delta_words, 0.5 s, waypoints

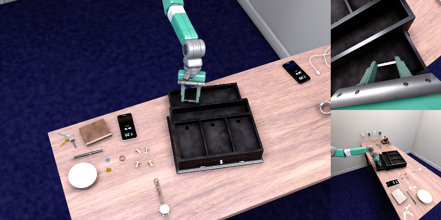R 89 1456 1113, -5 90 -44, -99 0 12, 51. Base. Camera 2254, -1 81 59, 100 1 0

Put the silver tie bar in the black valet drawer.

R down 17 tipaway 0 close 10 B500500500
